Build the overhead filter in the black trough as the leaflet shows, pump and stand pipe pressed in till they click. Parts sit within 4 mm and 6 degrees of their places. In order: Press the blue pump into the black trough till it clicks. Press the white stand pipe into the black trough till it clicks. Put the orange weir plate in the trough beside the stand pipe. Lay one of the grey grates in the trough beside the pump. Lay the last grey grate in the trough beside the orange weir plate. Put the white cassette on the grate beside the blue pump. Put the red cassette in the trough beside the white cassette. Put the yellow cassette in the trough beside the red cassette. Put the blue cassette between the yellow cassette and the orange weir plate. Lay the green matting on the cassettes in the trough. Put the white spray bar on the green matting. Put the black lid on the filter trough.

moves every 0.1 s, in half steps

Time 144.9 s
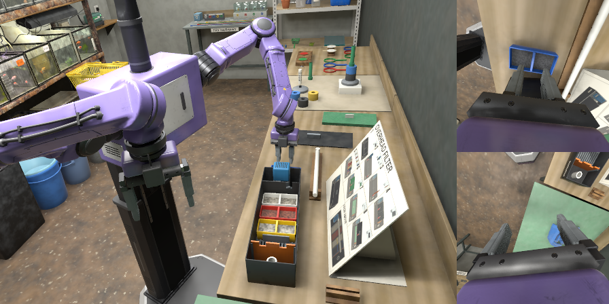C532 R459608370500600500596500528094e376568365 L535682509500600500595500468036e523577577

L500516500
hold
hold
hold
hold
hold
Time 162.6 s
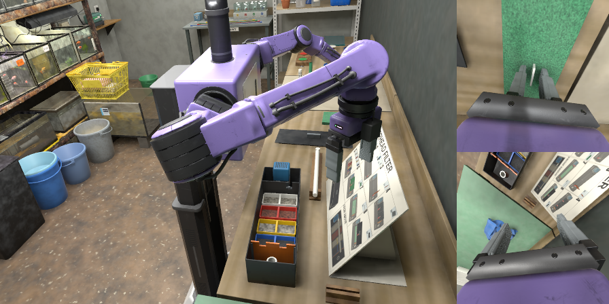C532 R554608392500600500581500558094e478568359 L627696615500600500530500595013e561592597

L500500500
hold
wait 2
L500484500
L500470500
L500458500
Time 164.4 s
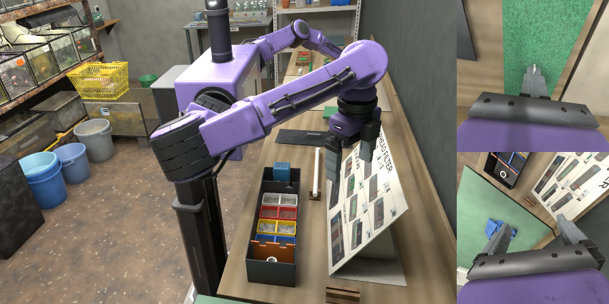C532 R554608391500600500582500558094e477568359 L628688614500600500531500595003e559587599

B484500480
L497498499 B472501464
R487496500 L493494498 B461502449
R485496499 L492492496 B452503438
R489498498 L497494497 B445504431
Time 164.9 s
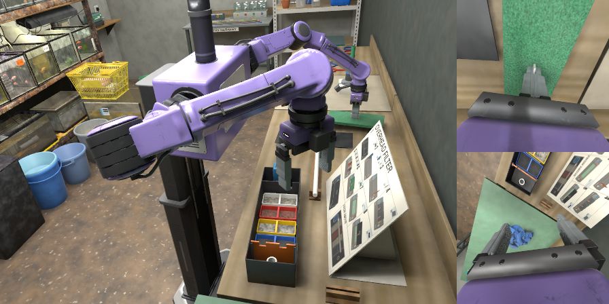C532 R524609386500600500589500546094e444568365 L629688597500600500544500590003e558587591

L499498498 B441504427
B440504426
B441504428
B445504432
B452503441
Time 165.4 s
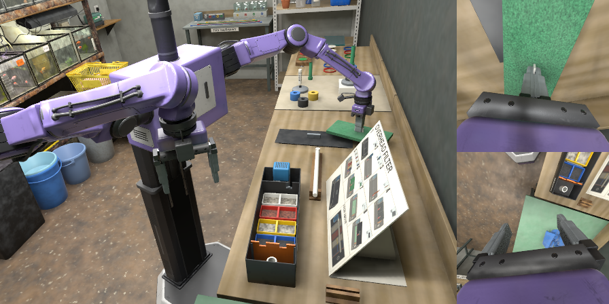C532 R465608389500600500598500521094e383569390 L622688564500600500566500575003e553587577

B462502453
L504504501 B472501467
R510502499 B484501482
R510502499 L505504502
R509502497
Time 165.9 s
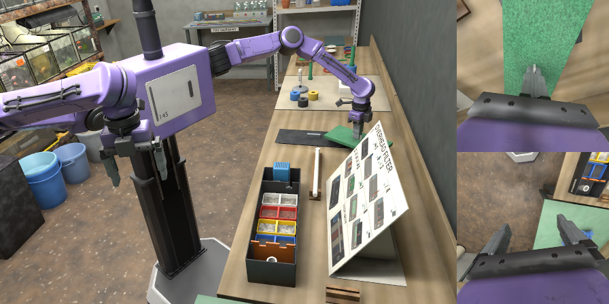C532 R442608396501600500599499510094e360569405 L616688552500600500574500568003e550587572

R507502495
L500500500
hold
L497498503
hold
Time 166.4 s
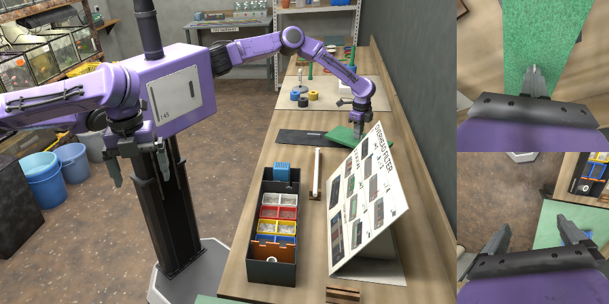C532 R443608395500600500599500510094e361568404 L617688552500600500574500568003e550587573

hold
L495492498
L482480496500502500500
L455460488500506500500
L429444479501512502500
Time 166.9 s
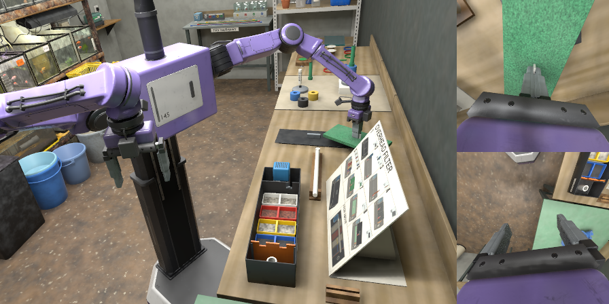C532 R443608395500600500599500510094e361568404 L614685552500600500574500567003e548583576

L410432466501516502500
L398428458501518502500
L395430450501520502500
L394430446501520502500
L395434444501520502500e464404489
